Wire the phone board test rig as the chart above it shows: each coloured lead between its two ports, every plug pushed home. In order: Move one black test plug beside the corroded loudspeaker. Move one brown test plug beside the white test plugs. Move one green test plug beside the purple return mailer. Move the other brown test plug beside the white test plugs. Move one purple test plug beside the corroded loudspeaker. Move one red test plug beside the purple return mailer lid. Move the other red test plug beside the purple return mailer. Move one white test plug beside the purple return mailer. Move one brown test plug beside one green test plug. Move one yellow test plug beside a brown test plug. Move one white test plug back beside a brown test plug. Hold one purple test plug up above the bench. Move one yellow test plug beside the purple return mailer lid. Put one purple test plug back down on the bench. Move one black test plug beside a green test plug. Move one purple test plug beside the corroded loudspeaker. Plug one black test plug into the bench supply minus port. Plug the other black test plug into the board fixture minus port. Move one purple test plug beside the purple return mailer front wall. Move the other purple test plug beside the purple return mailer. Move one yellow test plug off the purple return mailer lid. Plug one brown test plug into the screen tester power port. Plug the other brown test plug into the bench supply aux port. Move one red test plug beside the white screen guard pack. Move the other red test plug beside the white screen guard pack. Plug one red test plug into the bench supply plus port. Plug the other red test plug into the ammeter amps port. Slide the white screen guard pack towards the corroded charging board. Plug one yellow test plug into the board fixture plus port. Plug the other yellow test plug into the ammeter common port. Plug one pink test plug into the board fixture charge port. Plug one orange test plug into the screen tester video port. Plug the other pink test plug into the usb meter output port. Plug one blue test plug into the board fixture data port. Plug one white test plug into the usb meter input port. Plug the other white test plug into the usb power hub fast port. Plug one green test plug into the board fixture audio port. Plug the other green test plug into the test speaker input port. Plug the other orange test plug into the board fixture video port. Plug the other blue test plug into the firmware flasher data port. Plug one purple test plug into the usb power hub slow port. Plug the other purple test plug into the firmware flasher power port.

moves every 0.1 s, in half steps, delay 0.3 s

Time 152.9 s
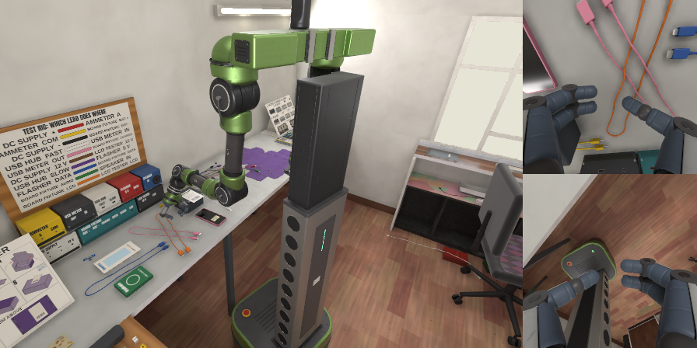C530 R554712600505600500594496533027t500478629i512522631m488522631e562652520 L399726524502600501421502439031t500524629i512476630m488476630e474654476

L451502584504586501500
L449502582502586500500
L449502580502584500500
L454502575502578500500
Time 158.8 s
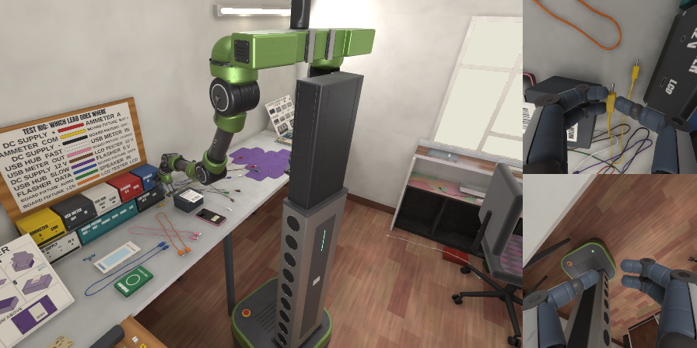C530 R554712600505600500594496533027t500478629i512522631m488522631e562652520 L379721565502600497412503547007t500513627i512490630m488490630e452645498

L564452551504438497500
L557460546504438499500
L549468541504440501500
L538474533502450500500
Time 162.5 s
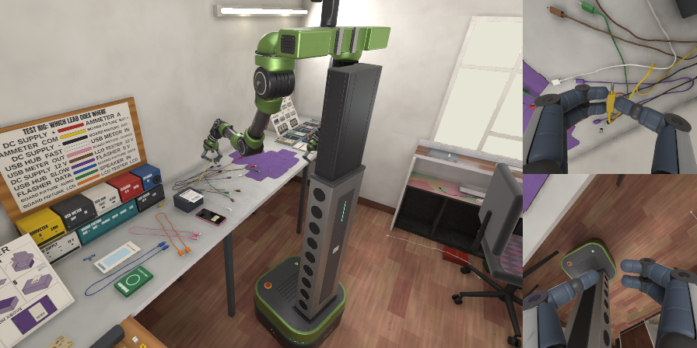C530 R586712647504600499594496533027t500478629i512522631m488522631e594652567 L431705628503600503402504482006t500513627i512490630m488490630e490643556

L544514475500436498500
L550516470500426498500
L556522469500420498500
L562530470500416498500
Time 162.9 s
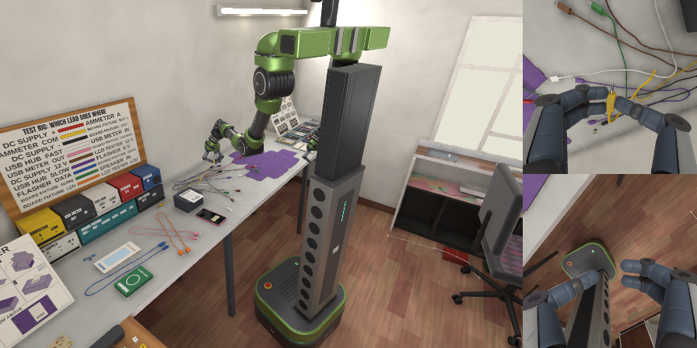C530 R586712647505600500594496533027t500478629i512522631m488522631e594652567 L434706627503600503406504467006t500513627i512490630m488490630e491643555

L572548475500418498500
L579564480500422498500
L585576485500428498500
L586578489500434498500
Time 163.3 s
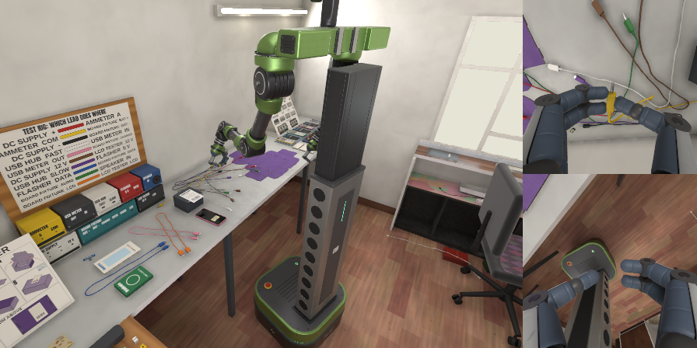C530 R586712647505600500594496533027t500478629i512522631m488522631e594652567 L443710622502600506428506431006t500513627i512490630m488490630e493644555

L580578490502444498500
L573576493502454498500
L565570496502468498500
L557566499502478500500
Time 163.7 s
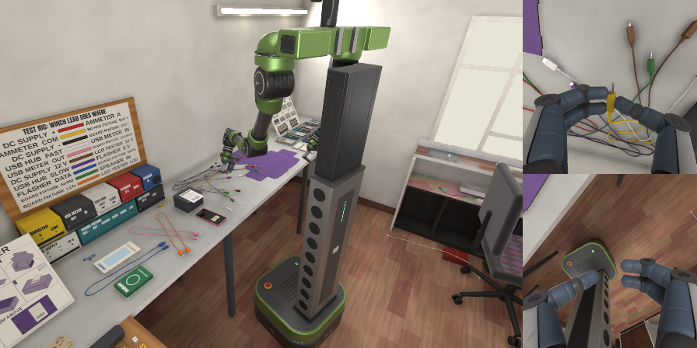C530 R586712647505600500594496533027t500478629i512522631m488522631e594652567 L454719620501600507459506409006t500513627i512490630m488490630e496644556

L550562500502484500500
L544558502502488500500
L530548502
L518538500
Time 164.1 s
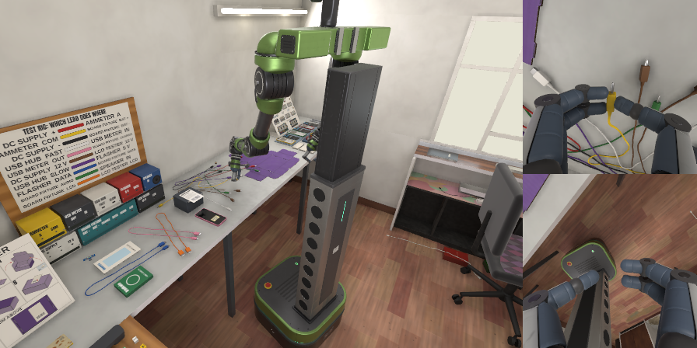C530 R586712647505600500594496533027t500478629i512522631m488522631e594652567 L467733620499600507484507402006t500513627i512490630m488490630e498644558

L506524499
hold
hold
hold
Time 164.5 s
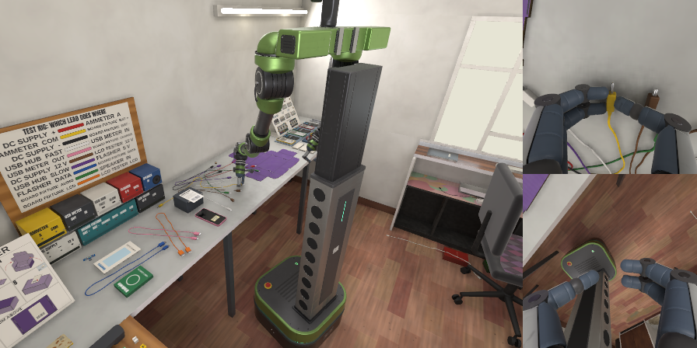C530 R586712647504600500594496533027t500478629i512522631m488522631e594652567 L472742620498600508489508401006t500513627i512490630m488490630e499641562

hold
R492500499500486498500 Lt500497499i500503499m500503499
R482502500502472496500 Lt500501500i500501500m500501500
R468504500504458497500 L500498498t500502500i500499500m500499500
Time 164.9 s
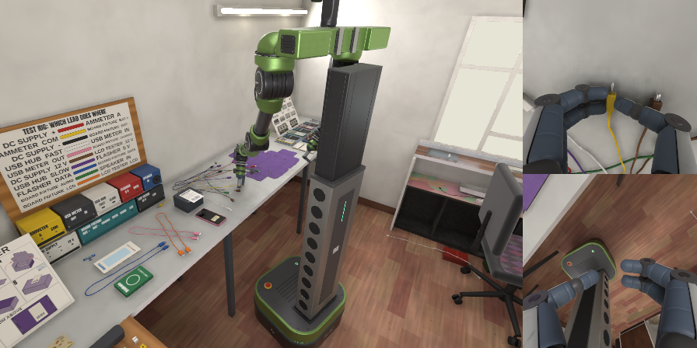C530 R586712647504600500594496533027t500478629i512522631m488522631e594652567 L473743620499600508489508401006t500513627i512490630m488490630e498641563

R454504498506448497500 L500494498t500503500i500497499m500497499
R440506496508438499500 L501484496t500504500i500496499m500496499
R432508495510430499500 L501468496i500496500m500496500
R426510493514422500500 L497446492502498500500t500502501i500495501m500495501
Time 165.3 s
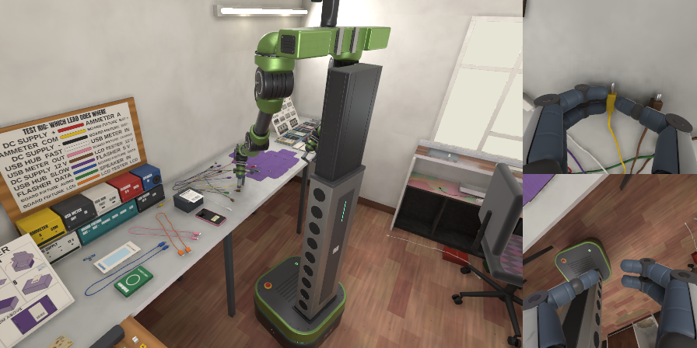C530 R583713647506600502588494547027t500478629i512522631m488522631e596652568 L473743620499600508489508401009t500515627i512489631m488489630e498641563

R422510492518418498500 L492428481504494501500
R422510492520416499500 L476422451511486505500t500501502m500497500
R424510494520414499500 L460426418519476509500i500498500m500498500
R428510495520412501500 L449444393525468513500t500501501
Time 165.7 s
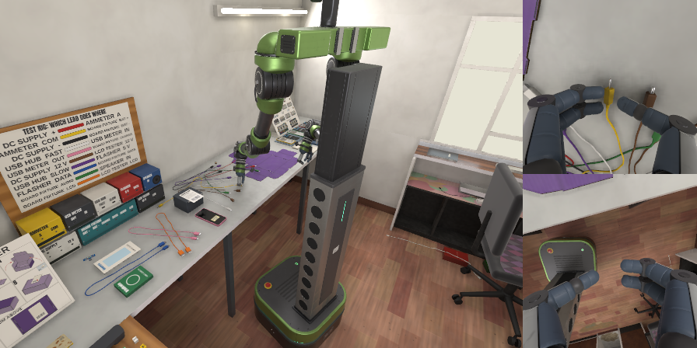C530 R572714647505599510563489577027t500478629i512522631m488522631e600653570 L472738620498600509490508401017t500518627i512484630m488484630e499643559

R430510495520408499500 L448464388525466513500
R432510497520406499500 L456480404521470513500
R433512501519404496500 L467488427515478510500
R435512506517402496500 L481494457509486507500
